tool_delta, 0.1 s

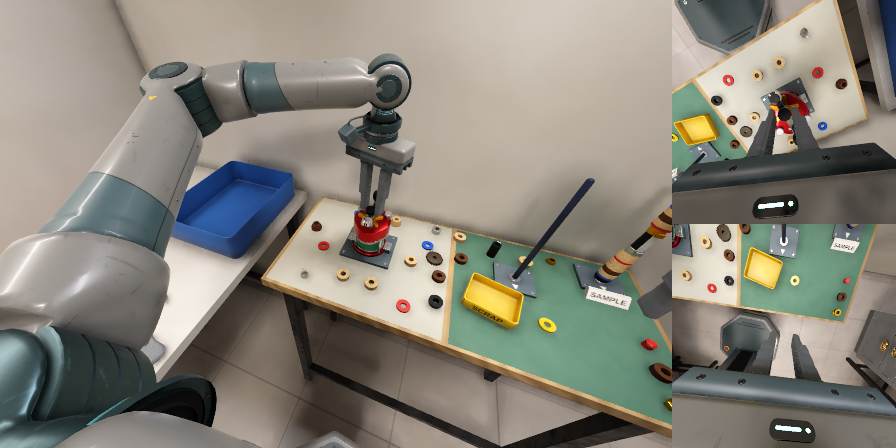R 388 271 149, 0 100 0, 93 0 -37, 29. L 82 370 465, 0 100 0, -76 0 65, 29. Base. Camera 1319, 0 68 74, 100 0 0

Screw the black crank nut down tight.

R500500500 L500499500499499427500 B500500500
